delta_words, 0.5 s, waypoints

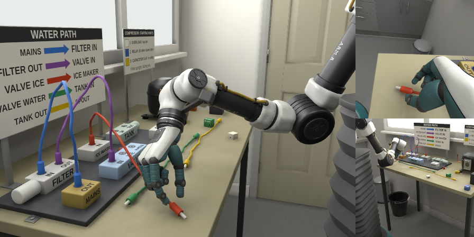R -10 314 583, 28 92 -28, -71 0 -71, 13, tips 15 28 125, 15 67 125, 6 44 74, -10 41 66, -22 39 60. Base. Camera 353, 0 26 97, 100 0 0

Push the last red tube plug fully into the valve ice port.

R right 4 down 19 near 4 tipaway 0 close 1t500500500i499500500m500500500r500500500l500500500 B500500500
